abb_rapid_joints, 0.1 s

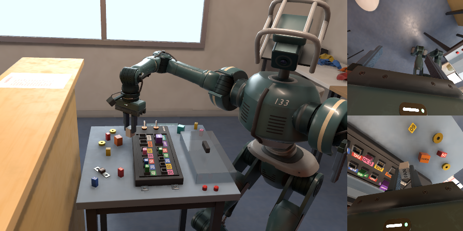R joints 118 66 -112 101 -79 92 16, 441 -357 93, 0 0 -100, 29 -96 0, 23. L joints -11 126 26 91 126 -99 16, 392 408 261, 0 0 -100, 0 -100 0, 110. Torso joints 254. Base. Camera 1020 497 620, -62 -66 -41, -75 66 6
T_ROB_R: MoveAbsJ [117.7,66.4,-111.5,101.5,-78.6,91.7,16.3], vmax, fine, tool0;
T_ROB_R: g_MoveTo 22.6;
T_ROB_L: MoveAbsJ [-11.3,125.9,26.1,91.4,125.9,-99.2,16.3], vmax, fine, tool0;
T_ROB_L: g_MoveTo 110.0;
Set_torso [253.6];
Set_base [0.0,0.0,0.0];

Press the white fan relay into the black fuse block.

T_ROB_R: MoveAbsJ [118.4,69.5,-110.4,105.4,-78.9,93.5,7.6], vmax, fine, tool0;
T_ROB_R: g_MoveTo 0.0;
